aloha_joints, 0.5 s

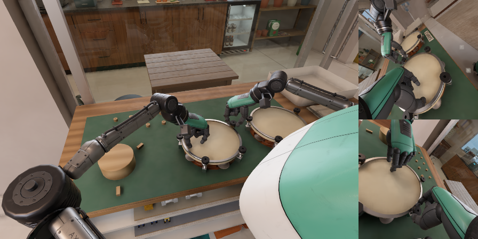R joints 109 49 -79 97 93 -64 -4, 622 -110 80, -1 0 -100, 62 78 -1, 9, tips 15 30 124, 16 63 125, 7 45 63, -10 41 57, -21 41 52. L joints 117 47 -91 102 112 -60 -27, 557 60 72, 1 0 -100, -21 98 0, 19, tips 15 -23 124, 15 -71 125, 6 -43 74, -10 -40 66, -21 -39 60. Torso joints 114. Base. Camera 112 214 569, 75 -16 -64, -22 -98 -1
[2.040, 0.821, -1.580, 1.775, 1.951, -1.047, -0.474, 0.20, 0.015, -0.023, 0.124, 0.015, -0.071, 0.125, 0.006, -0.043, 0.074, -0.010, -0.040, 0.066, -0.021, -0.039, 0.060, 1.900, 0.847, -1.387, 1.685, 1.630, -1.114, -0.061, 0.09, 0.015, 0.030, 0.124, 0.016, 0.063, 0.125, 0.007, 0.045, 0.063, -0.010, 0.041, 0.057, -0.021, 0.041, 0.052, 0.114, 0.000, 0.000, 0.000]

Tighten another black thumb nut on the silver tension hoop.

[2.016, 0.819, -1.596, 1.771, 1.940, -1.028, -0.482, 0.27, 0.017, -0.020, 0.125, 0.013, -0.079, 0.125, 0.006, -0.043, 0.074, -0.010, -0.040, 0.066, -0.021, -0.039, 0.060, 1.926, 0.861, -1.422, 1.759, 1.459, -1.109, 0.280, 0.00, 0.017, 0.054, 0.116, 0.020, 0.039, 0.116, 0.007, 0.045, 0.062, -0.010, 0.043, 0.056, -0.021, 0.041, 0.052, 0.112, 0.000, 0.000, 0.000]
